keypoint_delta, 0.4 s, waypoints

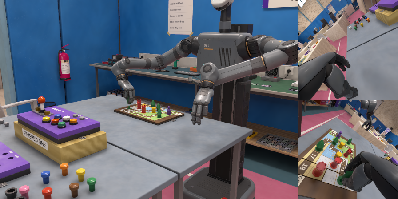R -125 443 1694, 1 100 -1, 54 -2 -84, 14, tips 17 32 123, 25 62 124, 6 63 124, -14 42 57. L 218 390 1173, -1 100 0, 39 0 92, 62, tips 17 -7 124, 27 -86 125, 6 -86 124, -13 -40 66. Base. Camera 511, 0 25 97, 100 0 0

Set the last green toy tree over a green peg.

R500500500508499488493500512t501512497i500494498m500494498r500500500 L508503478494500497506500502t500500500i500500500m500500500r500500500 B500500500
